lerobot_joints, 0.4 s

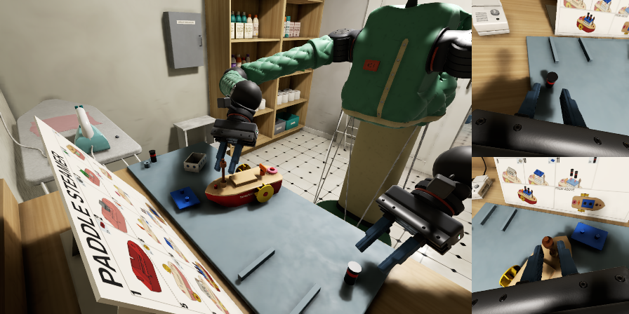R joints 73 28 -75 92 -131 54 35, 961 38 1002, 63 41 -66, 55 -84 0, 25. L joints 62 64 -70 107 -132 45 39, 880 373 959, 74 -20 -64, -26 -97 0, 35. Torso joints 685. Camera 1235 442 1300, -53 -70 -48, -80 60 1
{"right_j1.pos": 72.7, "right_j2.pos": 28.3, "right_j3.pos": -75.0, "right_j4.pos": 91.9, "right_j5.pos": -131.2, "right_j6.pos": 53.8, "right_j7.pos": 34.7, "right_grip.pos": 23, "left_j1.pos": 62.1, "left_j2.pos": 63.7, "left_j3.pos": -69.5, "left_j4.pos": 106.9, "left_j5.pos": -131.8, "left_j6.pos": 45.1, "left_j7.pos": 38.6, "left_grip.pos": 32, "t1.pos": 685.1}

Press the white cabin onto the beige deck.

{"right_j1.pos": 73.0, "right_j2.pos": 34.6, "right_j3.pos": -73.5, "right_j4.pos": 98.1, "right_j5.pos": -127.7, "right_j6.pos": 54.1, "right_j7.pos": 32.3, "right_grip.pos": 64, "left_j1.pos": 62.1, "left_j2.pos": 63.7, "left_j3.pos": -69.6, "left_j4.pos": 106.9, "left_j5.pos": -131.9, "left_j6.pos": 45.1, "left_j7.pos": 38.6, "left_grip.pos": 32, "t1.pos": 686.0}
